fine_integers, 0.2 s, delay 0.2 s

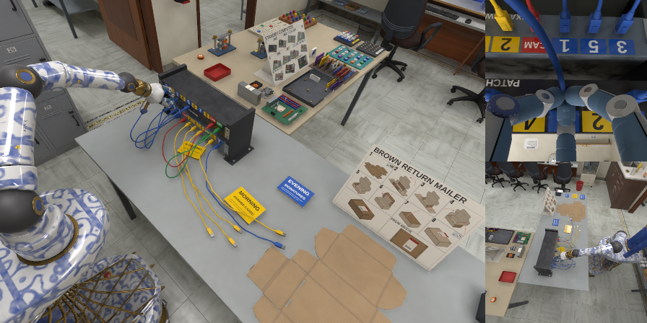R 715 273 186, 73 1 -68, 32 88 36, 1, tips 0 -11 145, 9 2 145, -4 3 145. Base. Camera 167 -582 944, 52 38 -77, 67 -74 8
71507,27277,18601,5782,22670,2662,54,0,-1073,14523,877,238,14528,-432,250,14460,0,0,0

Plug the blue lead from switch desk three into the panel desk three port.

72977,27348,18401,5763,22576,2674,0,0,-973,14476,220,176,14305,217,-119,14305,0,0,0
